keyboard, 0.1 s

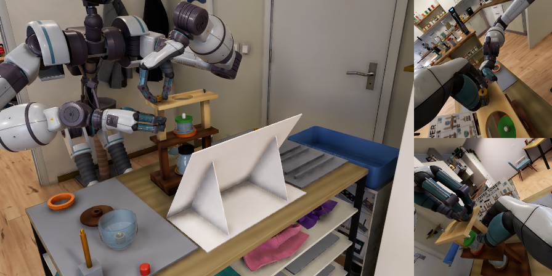R -169 342 1004, 80 25 54, 56 0 -83, 18, tips 21 39 153, 28 77 154, 6 77 154. L -162 261 1008, -1 100 0, 86 1 52, 20, tips 22 -37 153, 34 -78 154, 9 -78 154. Base. Camera 588, -1 38 93, 100 3 0

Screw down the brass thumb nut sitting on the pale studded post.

R> x15 L> e9 x14 thumb 0 8 2 index 1 -4 1 middle 0 -4 1
